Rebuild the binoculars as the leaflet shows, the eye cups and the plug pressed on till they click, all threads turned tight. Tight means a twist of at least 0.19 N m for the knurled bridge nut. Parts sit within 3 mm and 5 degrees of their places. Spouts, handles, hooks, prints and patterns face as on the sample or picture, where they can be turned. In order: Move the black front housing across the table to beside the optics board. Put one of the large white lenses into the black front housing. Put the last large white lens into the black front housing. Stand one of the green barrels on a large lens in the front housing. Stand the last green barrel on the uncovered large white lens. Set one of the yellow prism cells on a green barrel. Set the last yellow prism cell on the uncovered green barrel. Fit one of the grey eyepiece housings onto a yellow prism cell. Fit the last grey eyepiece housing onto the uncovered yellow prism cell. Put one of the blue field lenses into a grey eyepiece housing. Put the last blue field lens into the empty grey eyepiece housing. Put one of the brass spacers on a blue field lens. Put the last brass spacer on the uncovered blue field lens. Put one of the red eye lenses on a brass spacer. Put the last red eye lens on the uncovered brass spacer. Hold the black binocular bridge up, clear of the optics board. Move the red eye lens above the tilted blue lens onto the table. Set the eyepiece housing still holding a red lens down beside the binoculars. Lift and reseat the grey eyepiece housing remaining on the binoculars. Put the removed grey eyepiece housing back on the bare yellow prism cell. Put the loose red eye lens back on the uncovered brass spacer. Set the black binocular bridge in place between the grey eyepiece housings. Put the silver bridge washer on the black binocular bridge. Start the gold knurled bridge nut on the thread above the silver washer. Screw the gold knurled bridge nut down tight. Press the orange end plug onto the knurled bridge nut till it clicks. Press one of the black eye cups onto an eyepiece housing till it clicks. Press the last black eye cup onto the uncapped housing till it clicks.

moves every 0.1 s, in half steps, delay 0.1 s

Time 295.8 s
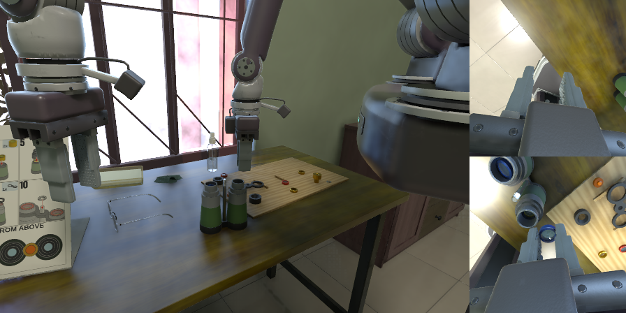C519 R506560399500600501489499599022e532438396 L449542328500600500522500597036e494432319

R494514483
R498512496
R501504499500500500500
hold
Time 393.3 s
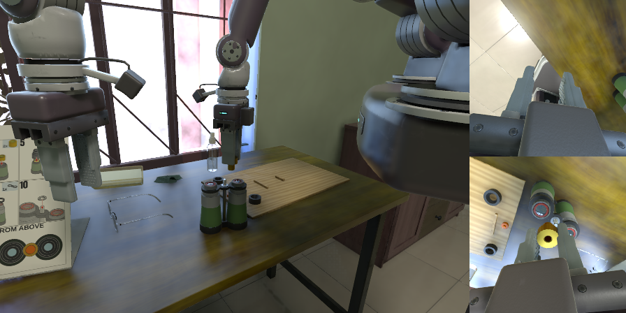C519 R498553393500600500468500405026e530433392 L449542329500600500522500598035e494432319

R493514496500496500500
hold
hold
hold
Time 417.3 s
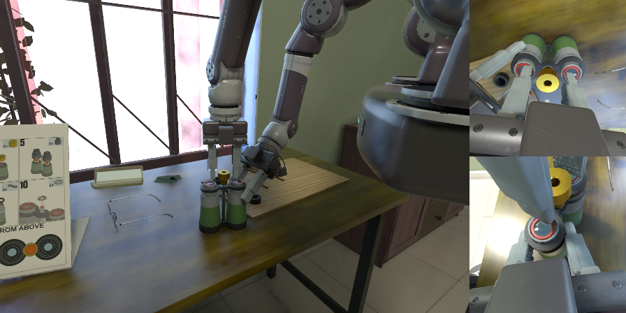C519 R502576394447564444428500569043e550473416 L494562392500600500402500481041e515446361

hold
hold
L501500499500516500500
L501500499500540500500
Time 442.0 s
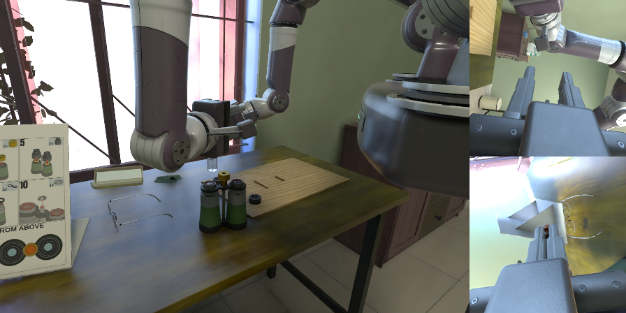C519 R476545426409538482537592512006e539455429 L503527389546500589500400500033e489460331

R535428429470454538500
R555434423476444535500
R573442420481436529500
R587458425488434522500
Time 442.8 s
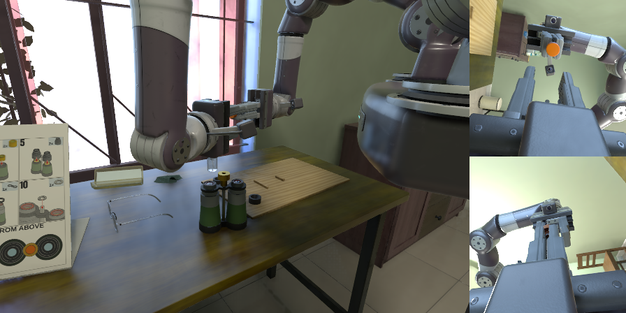C519 R502526399443499418501600499006e545459438 L503527389546500589500400500033e489460331

R530500485503480503500
R515500492
hold
hold
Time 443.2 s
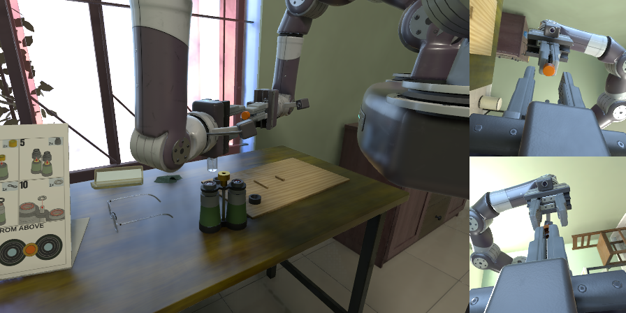C519 R507526396453500412500600500006e545460439 L503527389546500589500400500033e489460331

hold
R501500499 L509496505
L516494512
L518496516
L515498519
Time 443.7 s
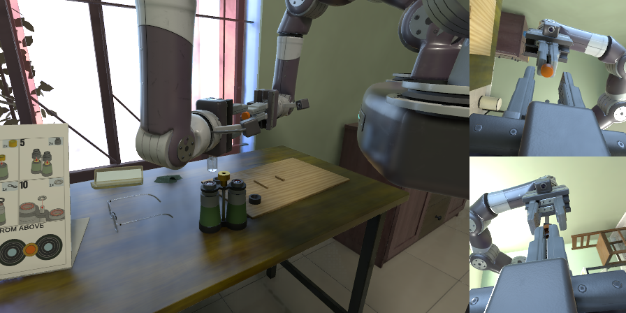C519 R507527396453500412500600500006e545460439 L505526390546500589500400500033e490459333

L512498516
L509498514
hold
L504498501
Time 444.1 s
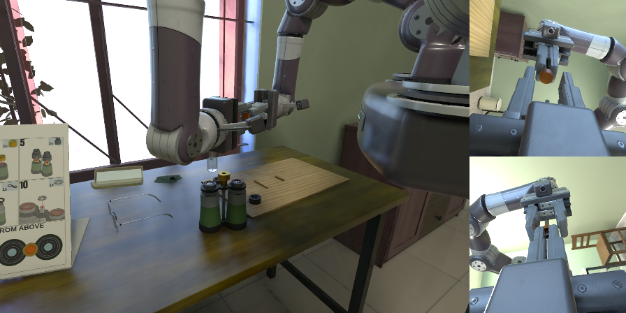C519 R507527396453500412500600500006e545460439 L507526394546500589500400500033e492459336

hold
L501498499500500500466
hold
hold
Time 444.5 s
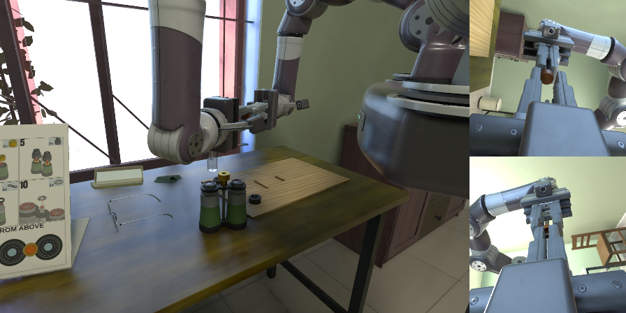C519 R507526396453500412500600500006e545460439 L507526394546500589500400500016e492459336

hold
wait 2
R501500499500500500524 L501498499
hold
hold
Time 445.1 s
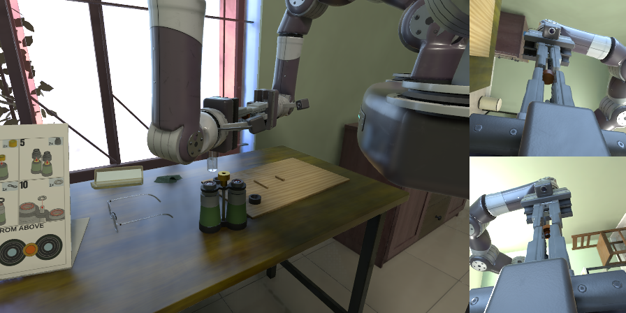C519 R507526396453500412499600500023e545460439 L507526394546500589500400500014e492459336

hold
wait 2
R504498504 L498498493
R511498515 L492498482
R510498525500502500500 L486498477500498500500
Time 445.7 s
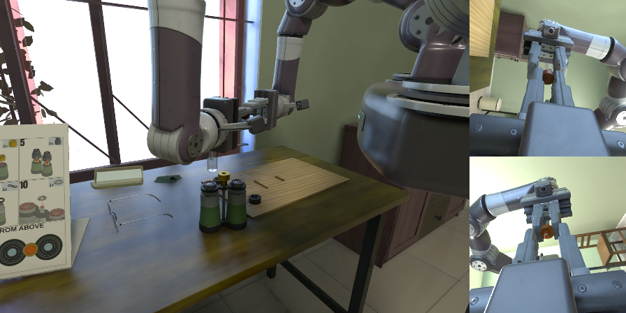C519 R507527397453500412500600500030e545460439 L507526394546500589500400500014e492459336

R501500531501506501500 L482498481499494499500
R483502536503518503500 L473496494497484497500
R456504541504534504500 L461492513494466497500
R431508551509550505522 L454494523491452498500
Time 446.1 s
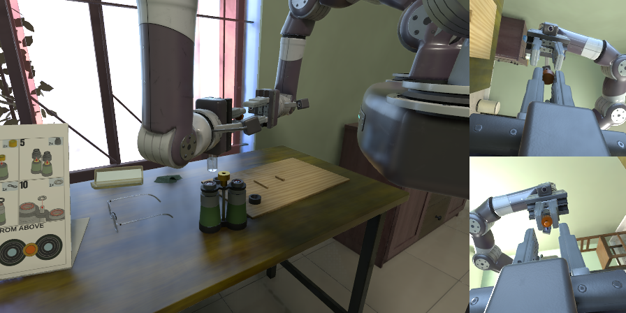C519 R507527403448500414499600501030e548460442 L502526391541500591499400501014e490459332

R414516567513564504500 L449498526486448498500
R411526582520570499500 L450504522482450499500
R419536591527568495500 L454508518479454502500
R433546591533564487500 L458514513475458504500
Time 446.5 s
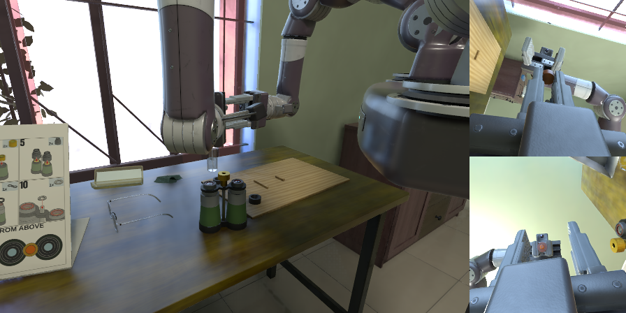C519 R491530417419504442498599510052e547461441 L492526396509509599496401509014e495453334

R451554586535558480500 L462520509469460504500
R467558581537550474500 L465524503462462506500
R479560576540540469500 L470526497457468509500
R490558567541532464500 L474528493451474512500
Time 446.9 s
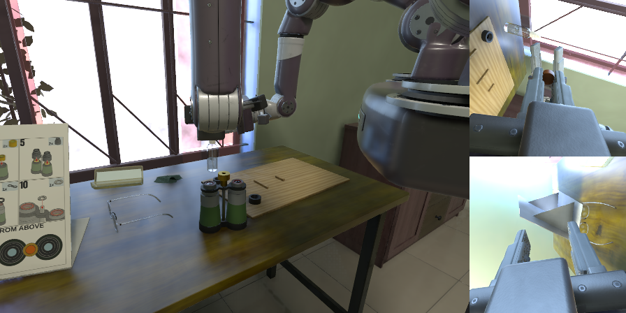C519 R479541435405524481518594530052e544460437 L484530398480529594494404529014e502445339

R498554558541526461500 L478528488450478513500
R505550551538520462500 L484526485448484515500
R511548548538516462500 L491524483447490514500
R513546545537512460500 L498522485448498512500
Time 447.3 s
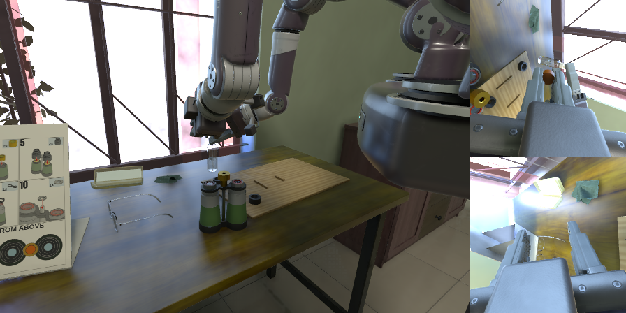C519 R478553448413548509546574549052e541458433 L478536397463556574496419559014e511437343

R517544540538506456500 L505520488449506508500
R518540533535500456500 L512520492455512502500
R517534523528496461500 L520518496460518496500
R516534515524490459500 L530520497457526491500
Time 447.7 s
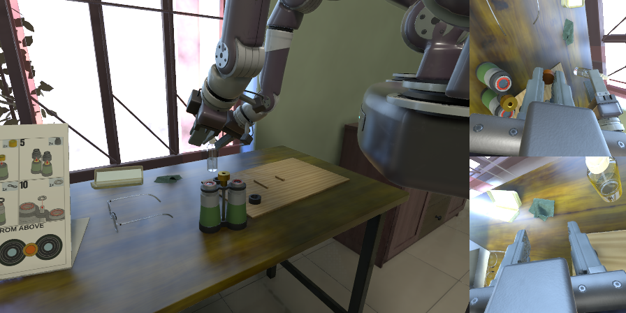C519 R481562457430566527565544562052e538458429 L478541394460576552502444583014e517432346

R516536509523480454500 L538522497450536484500
R511538502519470452500 L545524495444544478500
R508538491514460453500 L548524492444546476500
R506536484507456454500 L548520492451544474500
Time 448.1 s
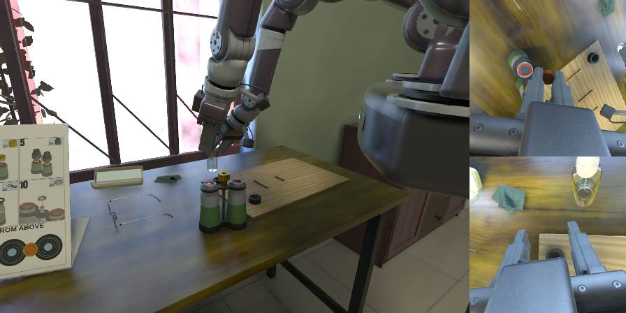C519 R483570460449580531565512575052e535460427 L485546394479593529520475595014e518431351

R508532483502454459500 L538512491459538476500
R509528484500454462500 L525512490472526483500
R509524484499456466500 L514516494486514492500
R508522483497456468500 L507520495494506497500
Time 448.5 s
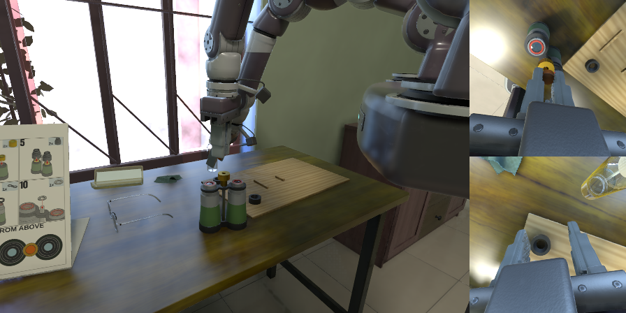C519 R485578457467592520537493593052e532463428 L493550393498600503543498590014e517436357

R509520481494454468500 L503522497
R511518483492452468500 L500518497
R509516484490452469500 L500510497
R511512485489456474500
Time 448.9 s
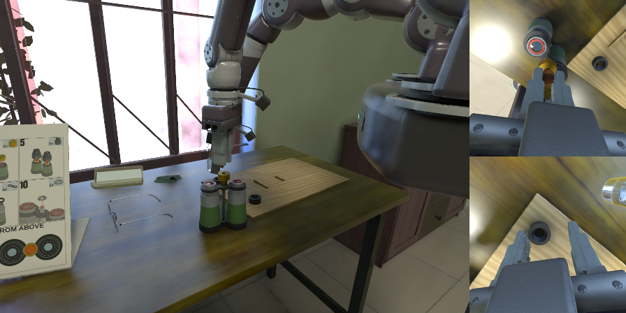C519 R486582454485599508503492600052e529469428 L493554392500600500546500589014e516439360

R509506490492468482500
R505502491494480489500 L503498497
R503500494
hold
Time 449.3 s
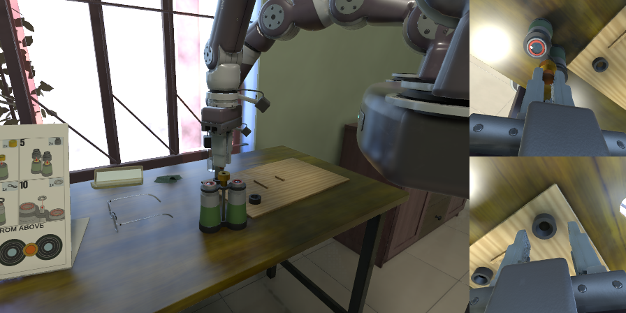C519 R488585452499600500478500598052e527474428 L493555392500600500545500589014e516439360

R501498499
hold
L501500499
L504506496
L507512495
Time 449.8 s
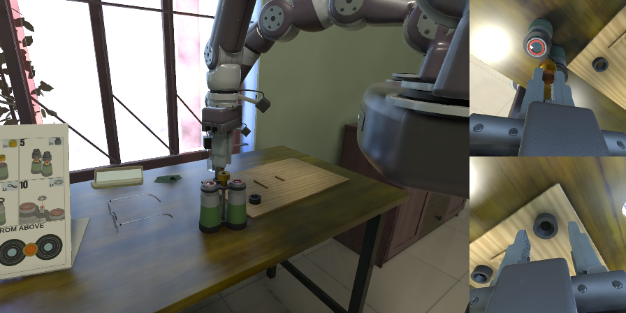C519 R488585451499600500477500597052e527475428 L494555392500600500545500589014e516440360

L507514495
L504514498
L503516497
L501518499
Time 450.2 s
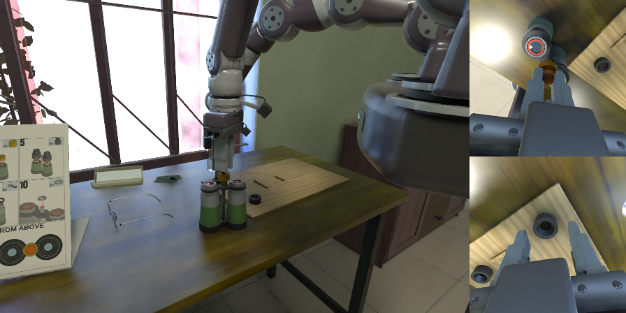C519 R488585451499600500477500597052e527475428 L495557392500600500545500589014e516441361

L500526497
L500530497
L500526497
L500530497
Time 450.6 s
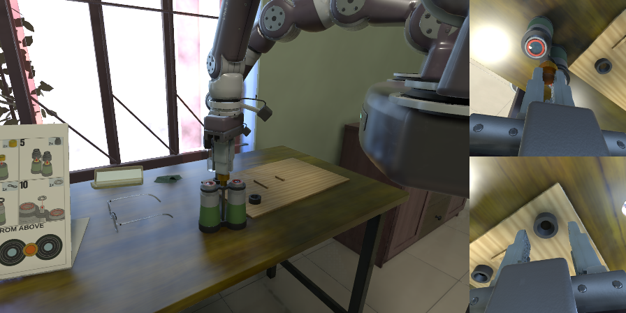C519 R488585451499600500477500597052e527475428 L495559392499600500545500589014e515443361

hold
L500526497
L500518497
L500510497
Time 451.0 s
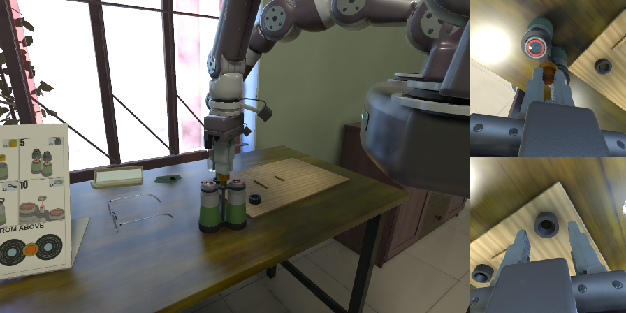C519 R488585451499600500477500597052e527475428 L495559392499600501545500589014e515443361

L500500497
L500496497
L500494497
hold
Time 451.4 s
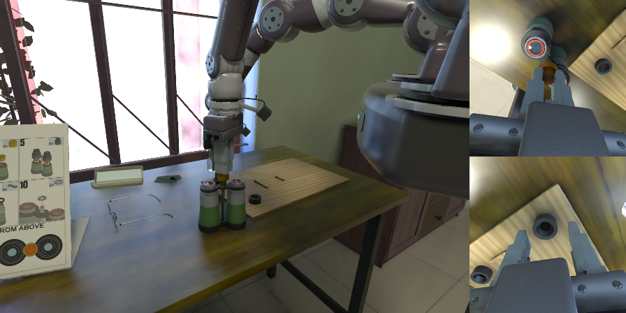C519 R488585451500600500477500597052e527475428 L494559392500600500545500589014e515442361

L503494497
hold
hold
hold
R503506497
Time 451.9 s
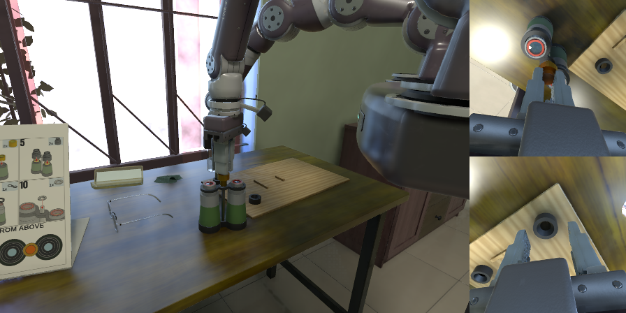C519 R488585451499600500477500597052e527474428 L495559392500600500545500589014e515442361

R504516493501500499500
R504526493
R503530494
R503524497 L501498499
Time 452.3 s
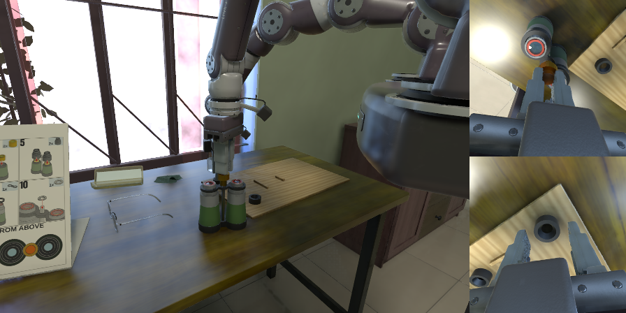C519 R488588451500600500477500597052e527477428 L495559392500600500545500589014e515442361

R503514497 L501502499
L501502499
hold
hold
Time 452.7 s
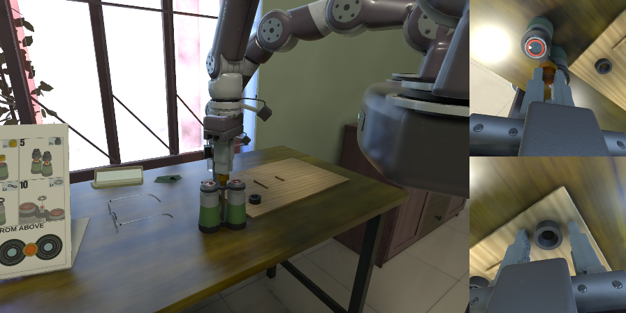C519 R488592450500600500477500597052e527481428 L494559392499600500545500589014e515442361

R500500500500500500460 L501502499500500500515
R501500499500500500460
R501498499500500500460
R501498499500500500490
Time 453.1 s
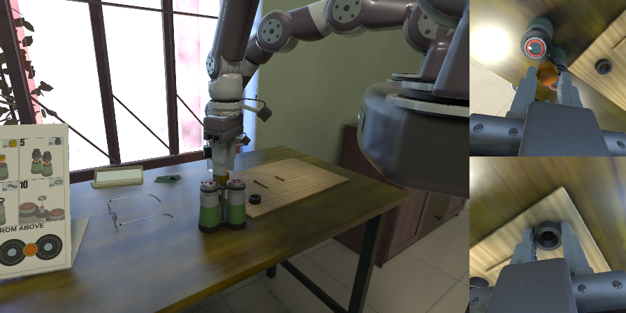C519 R488592451500600500477500597035e527481428 L494559392500600500545500589029e515443361

R500494497501500501490 L501496496
R501484496501500501490 L501488496
R501470493 L500476494
R500452473 L491462483500498500500
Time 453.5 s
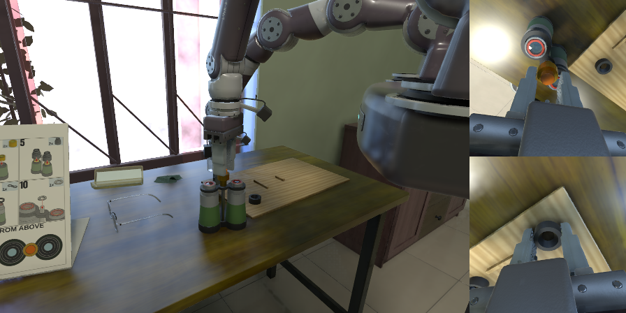C519 R488591450500600501477499597034e527480428 L494559392500600500545500589029e515442361

R499436450 L479456467500496500500
R498428428 L461464445500494500500
R498428411499500499500 L447478424500492500540
R499430404 L440484415499490499540
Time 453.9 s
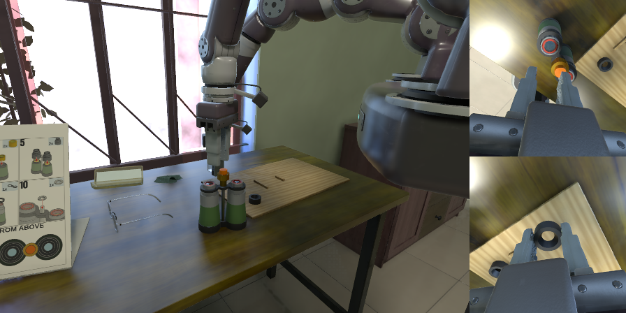C519 R488579442499600501477499597034e526466423 L490551386499600500543500590029e514435355

R499432404 L438486413500490500540
R497432405 L438486413500490500525
R499432407 L438486413499490501500
R497432405 L437486412499490501500
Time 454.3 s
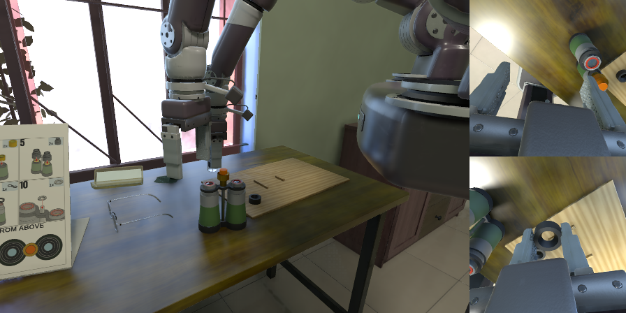C519 R487565422499600501477499597034e526451410 L477548368500600501537499593094e506432344

R499438404 L438486413499490501500
R497460400 L437484412499490501500
R497486400499502499500 L438486413499492501500
R499516421 L440486418499492501500
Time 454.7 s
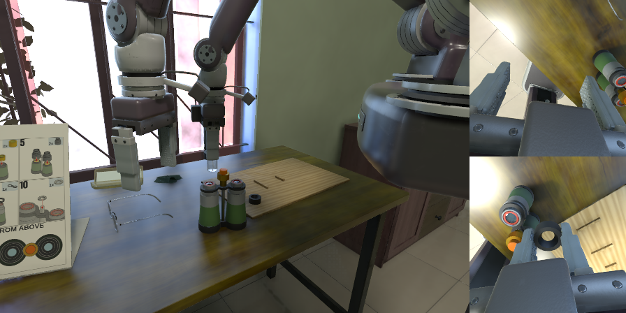C519 R486553402499600501477499597034e529441397 L464545350500600501530499595094e500430332

R501536446 L444488422497492500500
R500538473 L453488435497492500500
R501526490 L462490449499494501500
R503512500 L476492467499496501500
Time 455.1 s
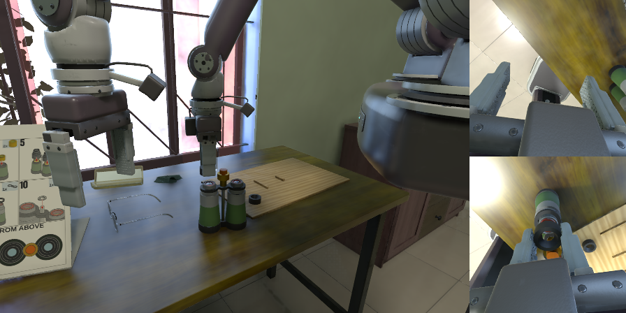C519 R485559390500600500478500598034e526445390 L453543334501600501524499597094e495431322

L486494479
L495498490
hold
L503498500
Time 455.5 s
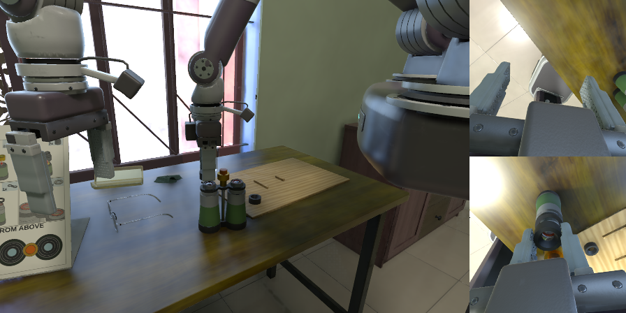C519 R486561390500600500478500598034e526446390 L449542329500600500523500597094e493432319

hold
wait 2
R504498501 L503498503
R504498504 L504498504
hold
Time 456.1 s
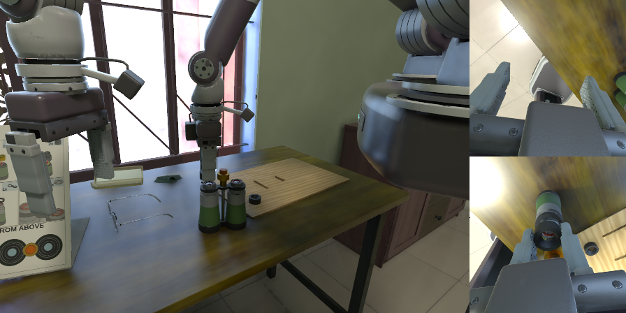C519 R486561390500600500478500598034e526446389 L449542329500600500523500597094e493432319

hold
hold
R506506500 Le504508498
R507512501
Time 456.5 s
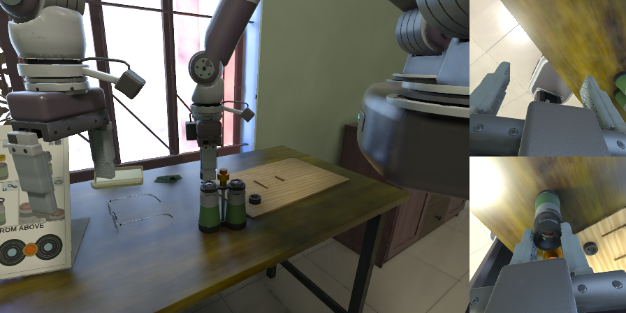C519 R486561390500600500478500598034e526446390 L449542329500600500523500597094e493432319

R509516502
R504516501
R503518500
R501516501
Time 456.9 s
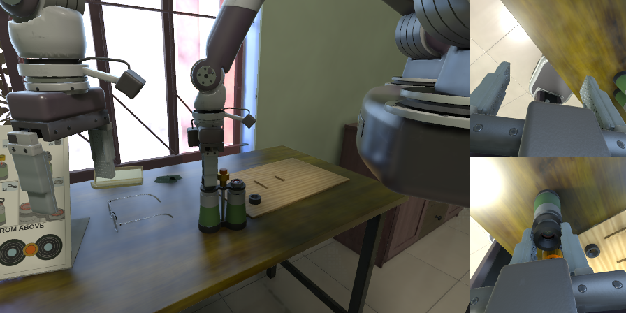C519 R487565390500600500478500598034e525449390 L449542329500600500523500597094e494432319

R501516501
R503518500
R503524500
R504528501
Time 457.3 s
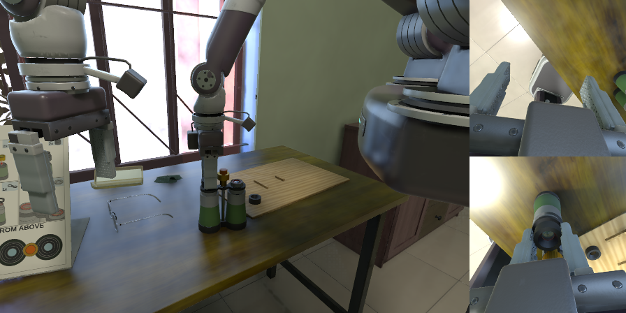C519 R486566390500600500478500598034e524451390 L449542329500600500523500597094e494432319

R504530501
R504528501
R503518500
R503508500
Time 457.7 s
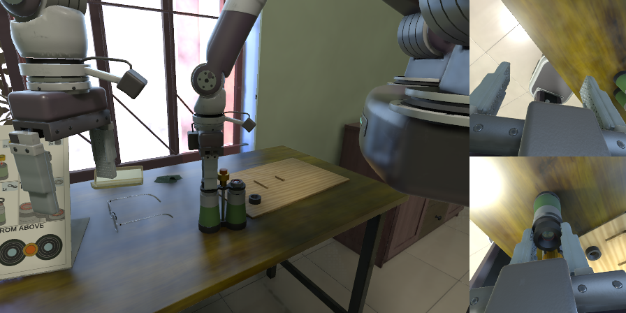C519 R487566390500600500478500598034e524451390 L449542329500600500523500597094e494433319

R503500500
R503494500
R503492500
hold
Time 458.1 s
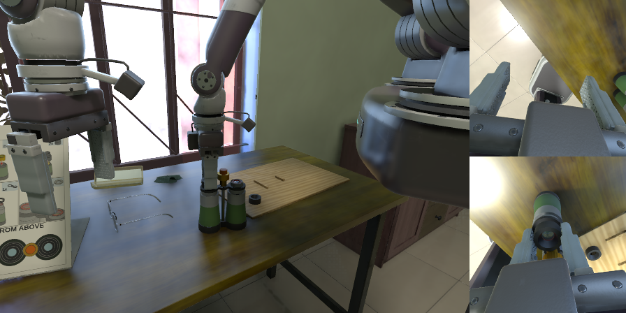C519 R487566390500600500478500598034e525450390 L449542329500600500523500597094e494433319

hold
hold
hold
R501498501
R501502501500500500513
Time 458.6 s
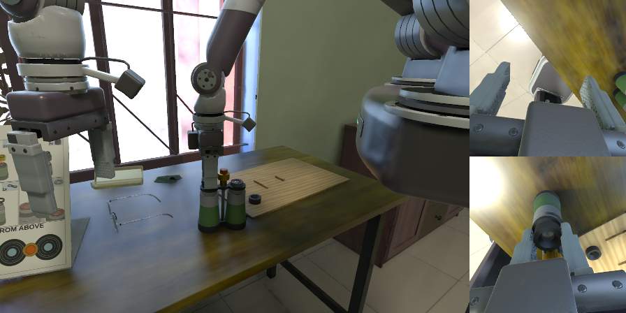C519 R487566390500600500478500598034e525450390 L449542329500600500523500597094e494432319

hold
hold
R504500501
R504498501
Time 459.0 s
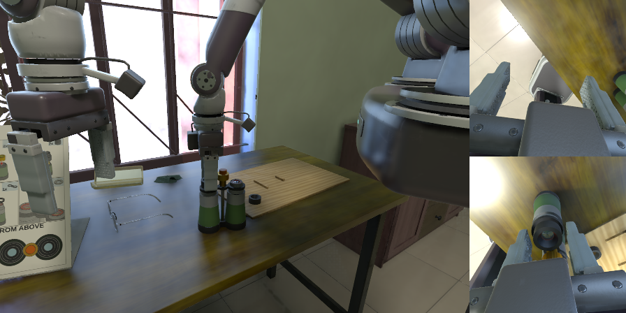C519 R486566390500600500478500598047e525450390 L449542329500600500523500597094e494432319

R503488500
R503474500
R504454504
R512438511
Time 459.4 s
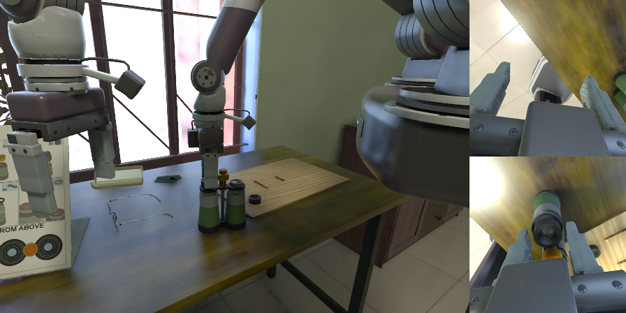C519 R486564390500600500478500598047e526448390 L449542329500600500523500597094e494432319

R530442530
R550460549
R565486565
R571510571501500499504
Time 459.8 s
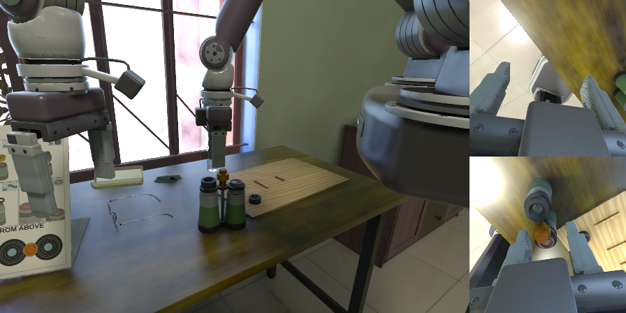C519 R492553396499600500478500598047e532438393 L449542329500600500523500597094e494432319

R568538568
R562558562
R559572557
R556574554500500500500
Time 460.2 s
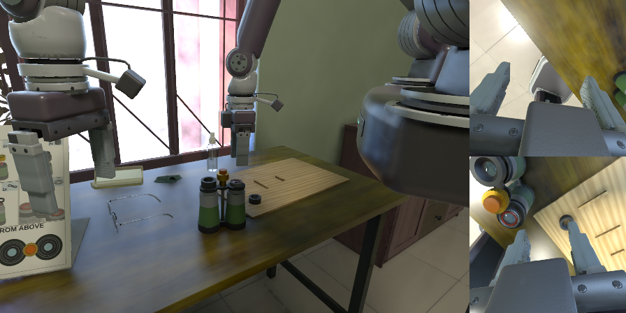C519 R505560410500600500478500598051e534439403 L449542329500600500523500597094e494432319

R552576550
R543574542
R528570526
R515560511
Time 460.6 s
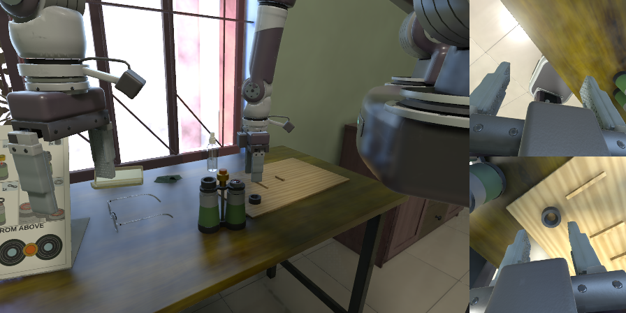C519 R515575420500600500478500598051e532450414 L449542329500600500523500597094e494432319

R507542504
R503526500
R503512500
hold
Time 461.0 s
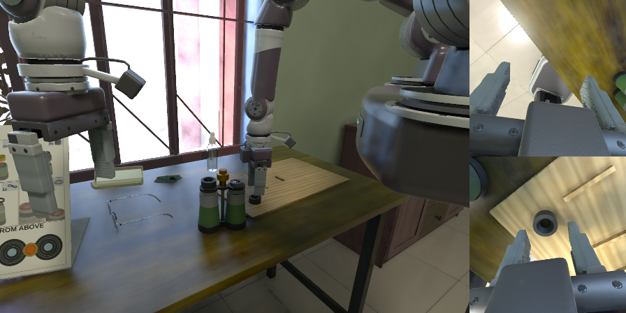C519 R516585422500600500478500598051e530459416 L449542329500600500523500597094e494432319

hold
hold
R500506497
R500516494
R500524494
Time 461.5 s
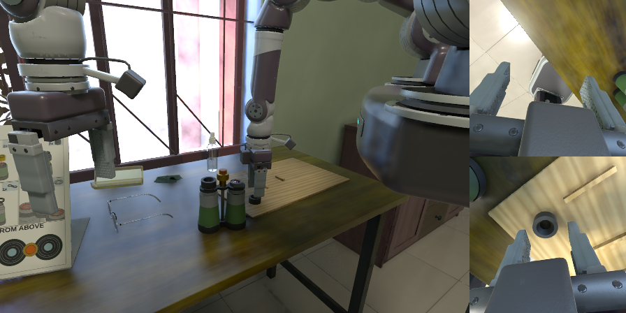C519 R516586421500600500478500598051e530460416 L449542329500600500523500597094e494432319

R501526496
R501522499
R503514500
hold
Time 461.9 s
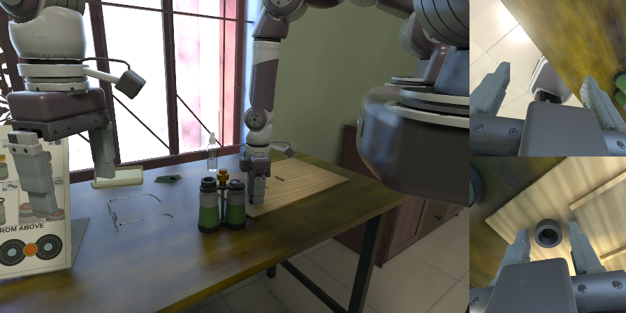C519 R516591421500600500478500598051e528465416 L449542329500600500523500597094e494432319

R503500500
R503500500500500500460
R503500500500500500460
R500498500500500500460
